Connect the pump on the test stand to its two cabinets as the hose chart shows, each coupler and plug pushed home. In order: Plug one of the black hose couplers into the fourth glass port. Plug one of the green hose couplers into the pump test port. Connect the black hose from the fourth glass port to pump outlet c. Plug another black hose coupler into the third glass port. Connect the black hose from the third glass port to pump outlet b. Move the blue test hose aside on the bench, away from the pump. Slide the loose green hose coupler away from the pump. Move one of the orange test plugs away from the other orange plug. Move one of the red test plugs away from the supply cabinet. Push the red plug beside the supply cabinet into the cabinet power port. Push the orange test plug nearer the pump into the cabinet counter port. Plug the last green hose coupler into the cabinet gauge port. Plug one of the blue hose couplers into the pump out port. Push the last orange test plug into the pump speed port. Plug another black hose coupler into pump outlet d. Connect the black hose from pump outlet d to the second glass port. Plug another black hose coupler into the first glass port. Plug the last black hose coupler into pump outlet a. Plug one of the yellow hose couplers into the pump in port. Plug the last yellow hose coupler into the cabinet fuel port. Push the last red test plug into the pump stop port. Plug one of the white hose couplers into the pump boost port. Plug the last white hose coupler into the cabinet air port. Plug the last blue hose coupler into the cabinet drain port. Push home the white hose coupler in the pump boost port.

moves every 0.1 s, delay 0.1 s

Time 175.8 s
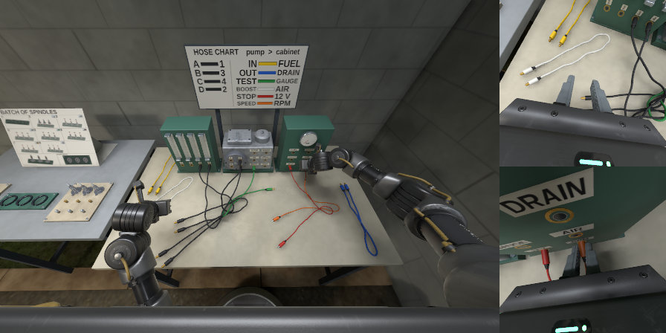C548 R575667398500582558600500500011e611599305 L416647335483577562598508517031e448647242 E500548

R500498498
R501492494
R501484487
R501474480
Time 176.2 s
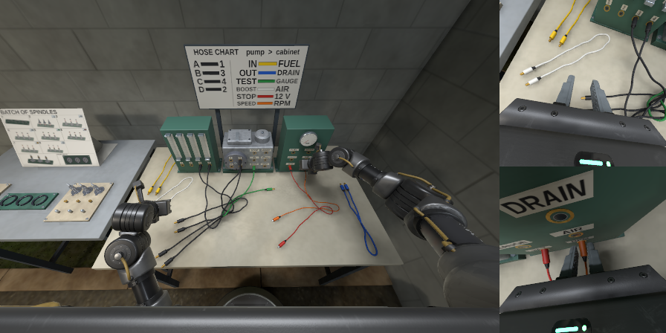C548 R575666397500582557600500500025e611598305 L416647335483577562598508517031e448647242 E500548

R500469476
R500471478
R500479484
R501488491
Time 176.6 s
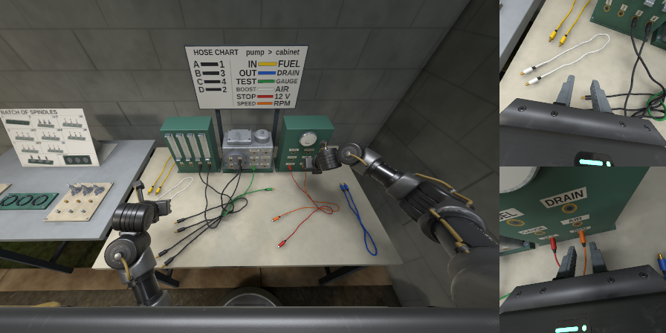C548 R575655389500582557600500500025e618596302 L416647335483577562598508517031e448647242 E500548

R500496497500500500500
hold
hold
hold
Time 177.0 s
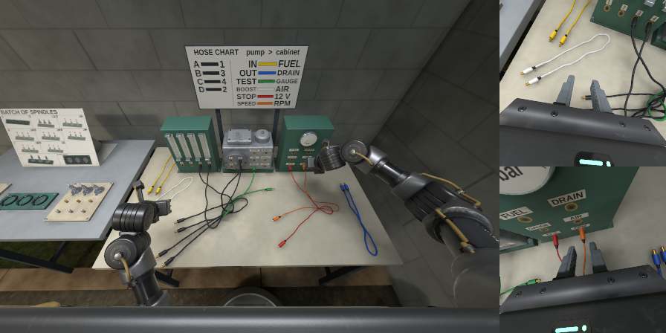C548 R575652387500582558600500500025e620595301 L416647335483577562598508517031e448647242 E500548

R493499499500499500500e499496503
R470495495500494501500e491494510
R432489485500487502500e480491520
R397483470500479502500e467488529
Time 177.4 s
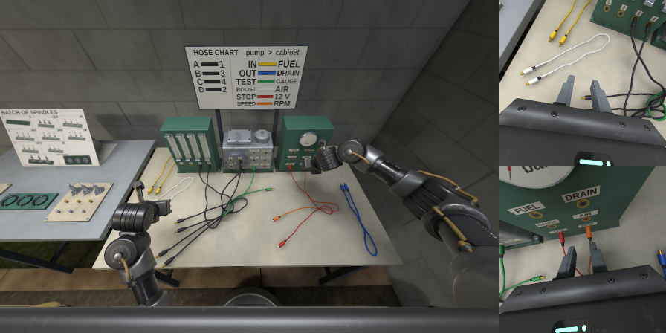C548 R567651386496582557600501505025e618594303 L416647335483577562598508517031e448647242 E500548

R386481455500475500500e459483534
R397483446500474499500e459481531
R428488451500479498500e467483523
R461494468500487498500e480488514
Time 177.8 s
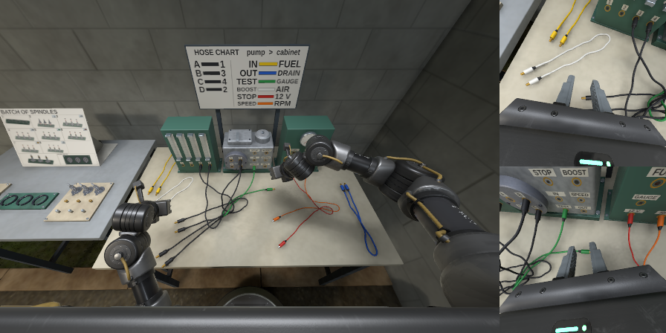C548 R527645368478581554593501537025e605589315 L416648335483577562598508517031e449647242 E500548

R486498486e491493507
hold
hold
R500500500
